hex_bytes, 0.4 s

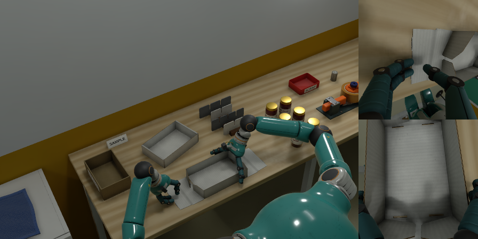R 116 1426 1311, -41 88 -24, -49 1 87, 126, tips 0 -102 125, 12 102 129, -12 101 129. L -109 1415 1168, 40 89 22, 76 -45 46, 18, tips 0 18 145, 12 -17 146, -12 -17 146. Camera 1444, -4 65 76, 100 6 0

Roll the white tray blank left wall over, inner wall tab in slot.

8018008008008008000008008008008008008008008157F68127C7872806826813DA9800800800800800800800800800
